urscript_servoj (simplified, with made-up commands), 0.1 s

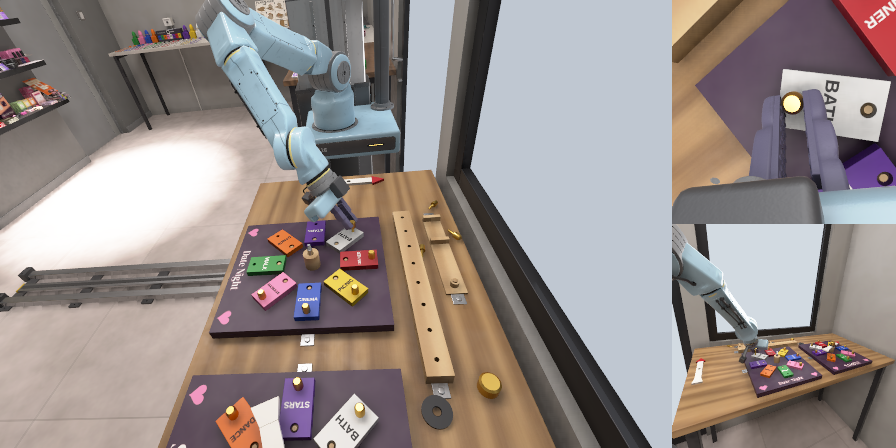R joints 39 58 45 106 -11 17 -73, 615 30 39, 29 52 -80, 87 -49 0, 12. Torso joints 511. Base. Camera 1169 35 471, -78 -6 -62, 1 99 -10
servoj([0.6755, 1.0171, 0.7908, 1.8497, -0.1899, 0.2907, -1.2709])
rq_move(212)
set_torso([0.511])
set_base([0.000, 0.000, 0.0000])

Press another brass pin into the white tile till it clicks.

servoj([0.6679, 1.0417, 0.7787, 1.8441, -0.1942, 0.2733, -1.2714])
rq_move(232)
